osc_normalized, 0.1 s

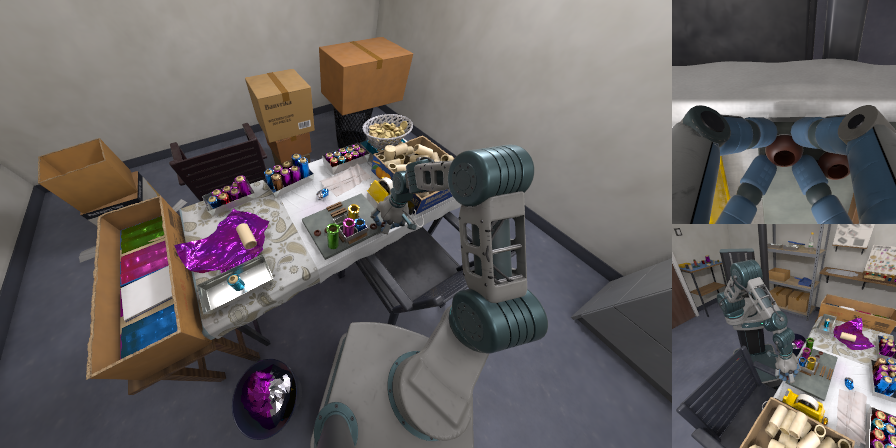R 570 166 36, 8 10 -99, -6 99 10, 25, tips 0 -21 157, 21 0 157, 0 23 157, -22 0 157. Base. Head 19 54. Camera 9 187 765, 56 19 -81, 32 -95 0

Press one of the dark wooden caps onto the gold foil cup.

[0.000, 0.000, 0.000, 0.000, 0.000, 0.000, 0.89, 0.000, 0.000, 0.000, 0.000, 0.000, 0.000, 0.000, 0.000, 0.000, 0.000, 0.000, 0.000, 0.000, 0.000, 0.000, 0.000, 0.000]
